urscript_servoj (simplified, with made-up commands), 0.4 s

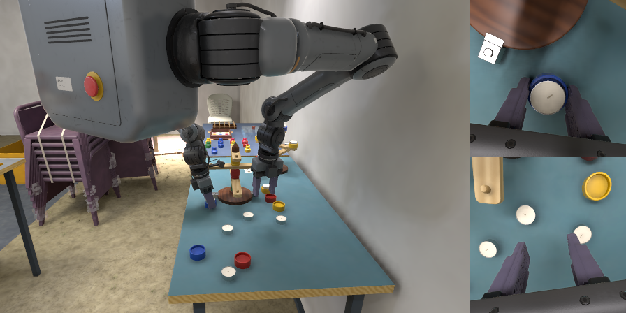R joints 94 34 -126 114 -50 -13 -66, 407 -148 924, 9 11 -99, 77 -64 0, 50. L joints 77 23 -125 102 -39 -28 -59, 395 76 820, 20 -16 -97, -63 -77 0, 46. Torso joints 517. Base. Camera -364 -499 1336, 81 49 -33, 52 -85 1
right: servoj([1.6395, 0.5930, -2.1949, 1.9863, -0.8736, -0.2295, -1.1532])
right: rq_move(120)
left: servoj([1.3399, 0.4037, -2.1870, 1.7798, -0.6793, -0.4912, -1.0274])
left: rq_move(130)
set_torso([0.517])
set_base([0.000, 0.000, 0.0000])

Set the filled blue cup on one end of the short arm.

left: servoj([1.4806, 0.4797, -2.1404, 1.9617, -0.7943, -0.4459, -1.0210])
left: rq_move(172)
set_base([0.000, 0.000, -0.0002])
